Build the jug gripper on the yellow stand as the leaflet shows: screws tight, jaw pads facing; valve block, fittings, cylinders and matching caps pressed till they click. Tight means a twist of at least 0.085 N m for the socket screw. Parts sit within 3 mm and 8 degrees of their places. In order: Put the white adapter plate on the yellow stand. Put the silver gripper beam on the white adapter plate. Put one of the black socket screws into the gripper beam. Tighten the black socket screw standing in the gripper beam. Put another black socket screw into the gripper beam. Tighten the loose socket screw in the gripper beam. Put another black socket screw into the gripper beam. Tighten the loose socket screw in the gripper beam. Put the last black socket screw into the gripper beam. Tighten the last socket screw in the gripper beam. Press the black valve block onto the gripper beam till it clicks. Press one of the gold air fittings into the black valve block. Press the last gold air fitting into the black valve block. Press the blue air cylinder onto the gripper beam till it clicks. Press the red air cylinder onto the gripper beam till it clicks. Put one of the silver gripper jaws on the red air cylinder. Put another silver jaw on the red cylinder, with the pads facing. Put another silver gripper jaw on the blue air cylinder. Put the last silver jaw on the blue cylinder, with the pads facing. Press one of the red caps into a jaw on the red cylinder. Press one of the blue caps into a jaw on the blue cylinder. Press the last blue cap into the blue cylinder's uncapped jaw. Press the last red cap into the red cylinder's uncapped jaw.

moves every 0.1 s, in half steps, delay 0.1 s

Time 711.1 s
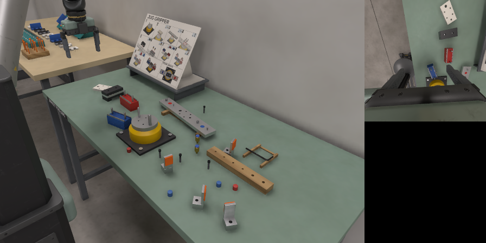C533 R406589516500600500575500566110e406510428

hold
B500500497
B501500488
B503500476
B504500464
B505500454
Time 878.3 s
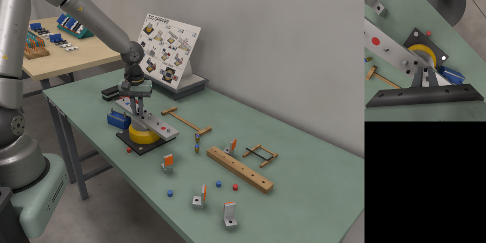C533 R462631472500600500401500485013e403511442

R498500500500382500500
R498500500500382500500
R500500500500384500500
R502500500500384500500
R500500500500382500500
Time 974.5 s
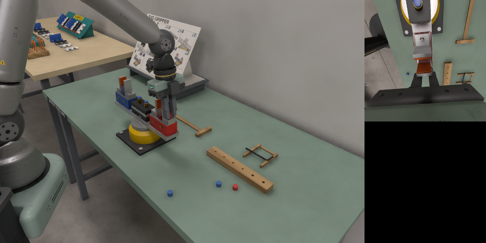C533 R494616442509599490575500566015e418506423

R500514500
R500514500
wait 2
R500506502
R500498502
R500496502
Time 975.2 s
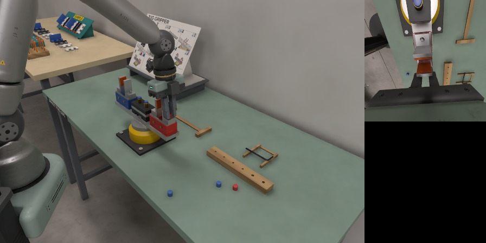C533 R494616442509599489575500566015e418506423

hold
hold
R500496502500500500510
hold
hold
hold
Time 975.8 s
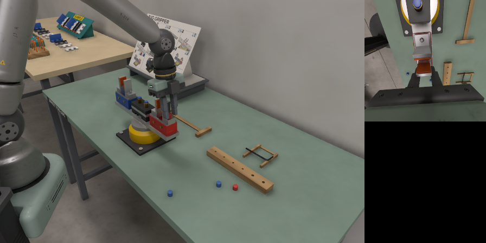C533 R494615442509599489575500566025e418506423

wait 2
R499478492
R500458484502500502500
R501472464505500503500
R500506443505500503506
R500538429505500503500
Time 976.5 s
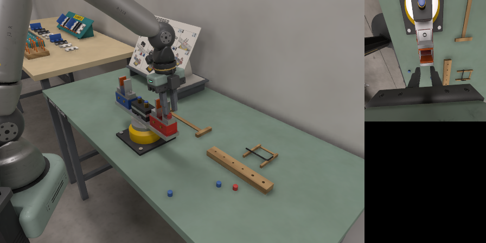C533 R494610436508599491575500566025e416503417

R499562421505500505500
R499576421505500505500
R500580425505500503500
R498582428505500503500e556524498
R500582429505500503500
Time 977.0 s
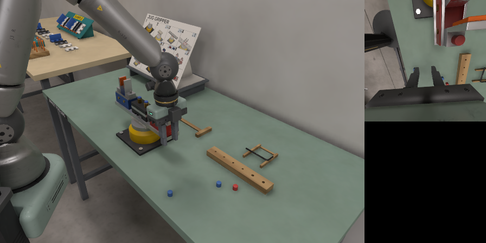C533 R494629415504600496575500566031e429508415

R500580429505500503500
R499578432505500503500
R499560446505500503500
R501540462
R501520480
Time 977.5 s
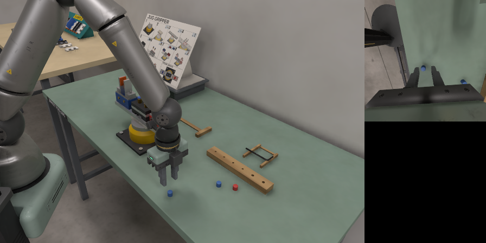C533 R494648398500600500575500566031e444515408

hold
hold
hold
R502516500
R504532499
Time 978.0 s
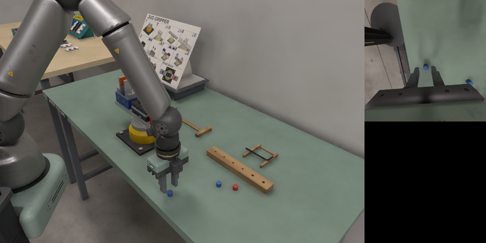C533 R494650397500600500575500566031e446516408

R504530499
R502520500
R500510500
hold
hold
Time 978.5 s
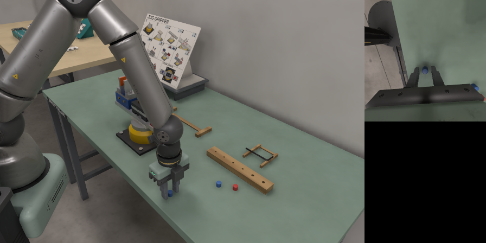C533 R494656397500600500575500566031e450519407

R500500500500500500469
hold
hold
hold
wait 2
R499468504
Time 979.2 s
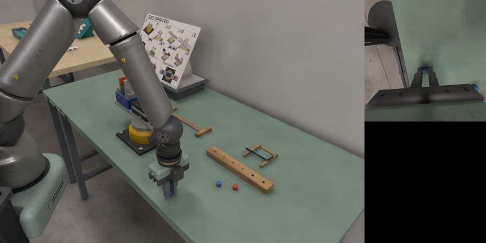C533 R494656397500600500575500566015e450519407

R494434513
R485410534
R477404556
R469408571
R463416580
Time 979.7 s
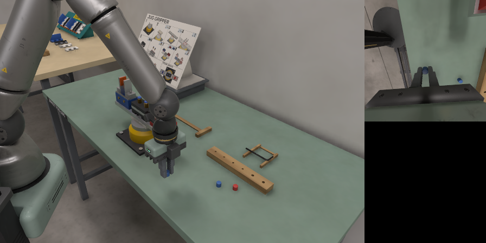C533 R490636406501600500575499566015e429507410

R462424588
R460428592
R459434597
R457440599
R455446601
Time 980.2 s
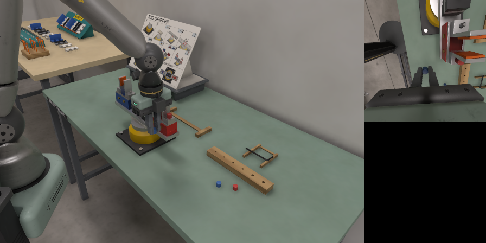C533 R479616431501600500575500566015e410500409

R456452603
R454458605
R454466607
R452476610
R453488611
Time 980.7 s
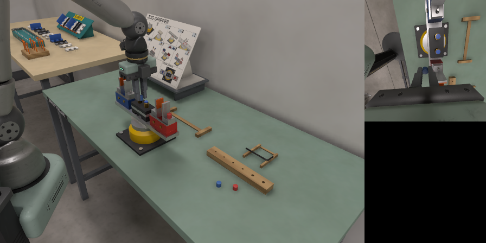C533 R468604457500600500575500566015e405499411

R451504610
R454522603
R465534580e504518556
R479534551
R489520524
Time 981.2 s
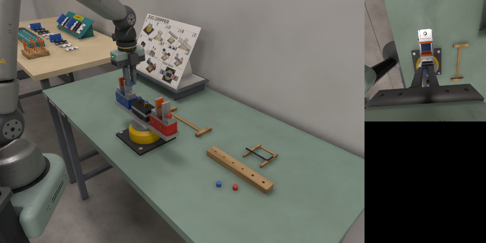C533 R455607484500600499575500566015e406503424

R497508506
hold
hold
R502510500500500502500
R502520500
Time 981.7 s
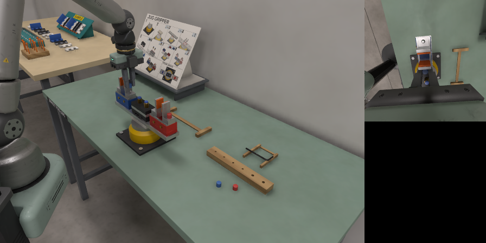C533 R454610487500600500575500566015e406504427

R502520500
R500514498
R500514500
R500514500
R500512500
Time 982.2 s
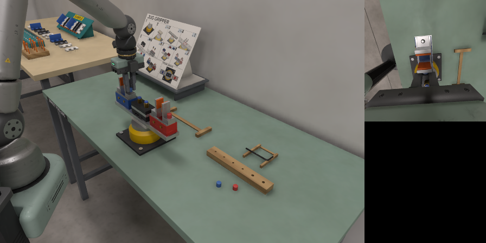C533 R454615487499600500575500566015e407505429

R500510500
R500512500
R500514500
R500514500
hold
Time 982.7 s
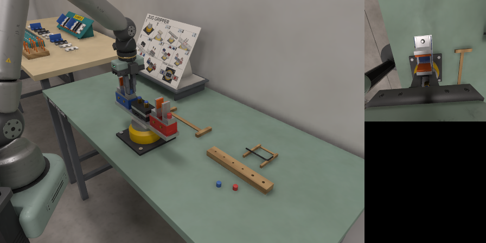C533 R454616487499600501575500566015e408505430

hold
R500506500
R500498500
R500496500
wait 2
R500496500500500500510
hold
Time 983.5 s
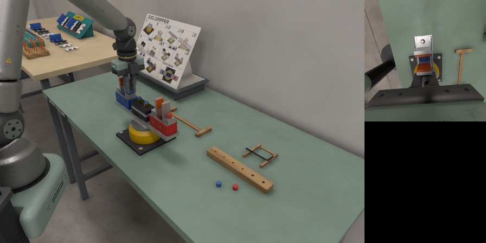C533 R454616487499600500575500566025e408505430

hold
hold
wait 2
R504474497500502500500
R509448491500506500500
R526432470500514500500
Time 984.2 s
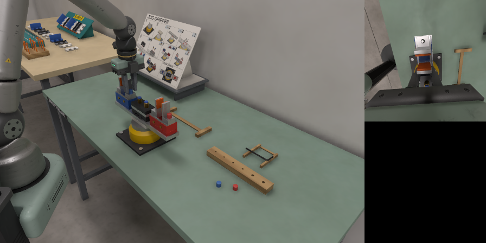C533 R455611487499600500576500565024e406504426

R546432451500522500507
R562442435500528500500
R569454428500532500500
R572470423500536500500
R574484421500536500500
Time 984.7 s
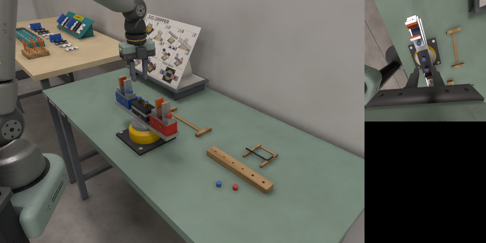C533 R470596471500600501590500544031e407501417

R576494421498536500500
R576504421498538500500
R576514421500538500500
R576520421500536500500
R574528421498536500500
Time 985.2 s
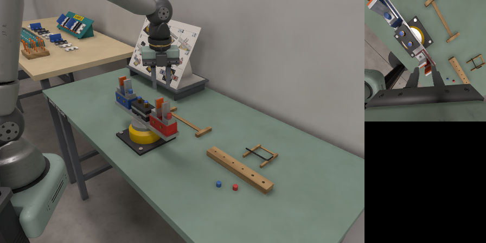C533 R488596452499600501599501513031e413502417

R572534423498536498500
R573540425500534498500
R571546426500534500500
R569552428500532500500
R565558430500532498500
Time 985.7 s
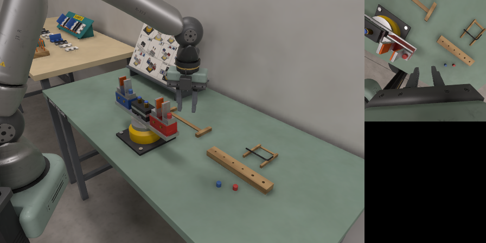C533 R509606430499600500598501480031e428509420

R561564433500530498500
R560572437500528498500
R555582444500526500500
R548590451500524500500e569560505
R537598461500518498500
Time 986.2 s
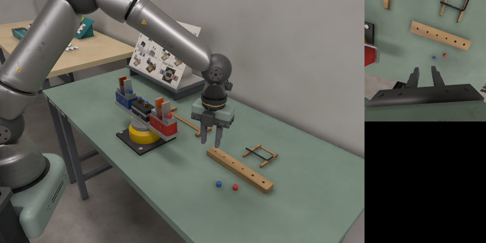C533 R527627411499600500587501451031e452525421

R527602474500512498500
R512588486500506498500
R503564495500502498500
R500532500
hold
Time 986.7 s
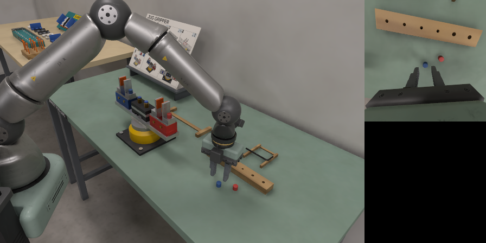C533 R532650406500600500583500444031e462536421

hold
hold
R500516502
R500532502
R500532502
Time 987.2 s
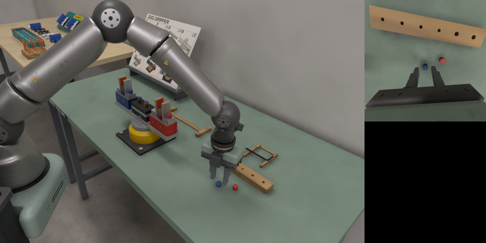C533 R532652406500600500583500444031e462537421

R500520500
R500510500
hold
hold
R500498500500500500468
hold
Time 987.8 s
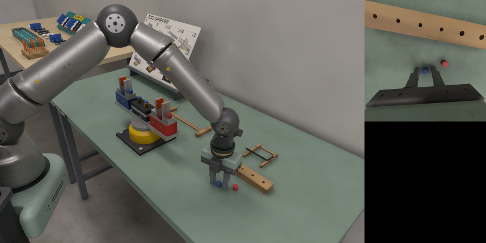C533 R532656406500600500583500444031e464539421

hold
hold
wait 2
R500466500
R500430500
R498400500
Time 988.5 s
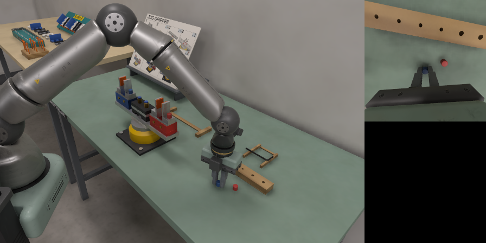C533 R532651406500600500583500444015e461535421

R498386502e454450504
R489380512498506500500e449450509
R477386525498514502500e443448508
R463398539500522502500e435450513
R451412551500530500500
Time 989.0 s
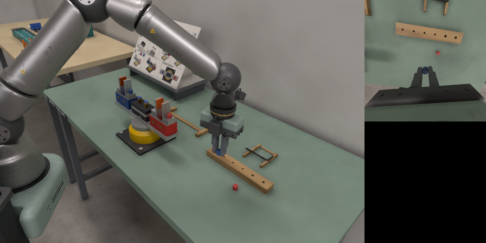C533 R528620410500600500579500438015e445521423

R442424562500534500500
R437432567500536502500
R433440570500538502500
R431446574500540500500
R431450574500542500500
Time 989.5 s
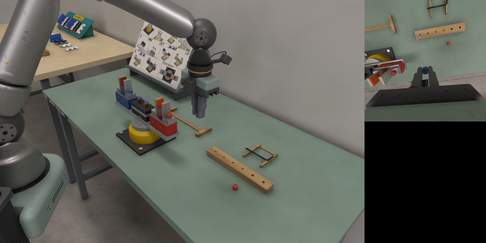C533 R513602426500600500557500418015e428511426

R431454574500542502500
R428460577500542502500
R428464579500544502500
R428466579500544500500
R426470579500544500500
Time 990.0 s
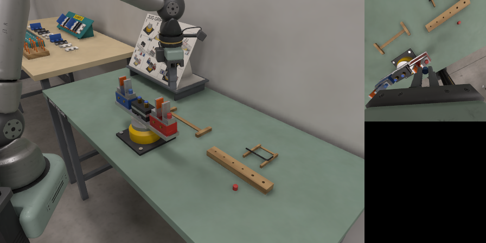C533 R493590447500600500519500402015e410504425

R424472579500544500500
R426476581500544502500
R426482581500544502500
R424486581500546500500
R422492581500546500500e464502517
